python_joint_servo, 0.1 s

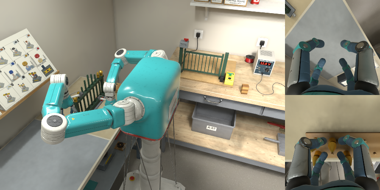R joints 73 33 -90 117 -111 77 56, 313 -81 45, 1 0 -100, -71 -70 -1, 36, tips 0 -25 123, 25 0 123, 0 24 123, -25 0 123. L joints 83 77 -61 122 -73 96 -111, 367 278 299, -1 0 -100, -100 -7 1, 50, tips 0 32 123, 32 0 123, 0 -32 123, -32 0 123. Torso joints 517. Base. Camera -338 1038 1132, 29 -75 -59, -94 -35 -1
right.servo_j([1.273, 0.572, -1.570, 2.035, -1.938, 1.339, 0.984])
right.gripper.move(0.036)
right.move_thumb(0.000, -0.025, 0.123)
right.move_index(0.025, 0.000, 0.123)
right.move_middle(0.000, 0.024, 0.123)
right.move_ring(-0.025, 0.000, 0.123)
left.servo_j([1.451, 1.344, -1.072, 2.134, -1.274, 1.668, -1.939])
left.gripper.move(0.050)
left.move_thumb(0.000, 0.032, 0.123)
left.move_index(0.032, 0.000, 0.123)
left.move_middle(0.000, -0.032, 0.123)
left.move_ring(-0.032, 0.000, 0.123)
torso.move(0.517)
base.move(0.000, 0.000, 0.000)

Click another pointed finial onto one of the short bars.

right.servo_j([1.254, 0.562, -1.585, 2.014, -1.963, 1.326, 0.977])
right.gripper.move(0.028)
right.move_thumb(0.000, -0.021, 0.123)
right.move_index(0.021, 0.000, 0.123)
right.move_middle(0.000, 0.019, 0.123)
right.move_ring(-0.021, 0.000, 0.123)
left.gripper.move(0.051)
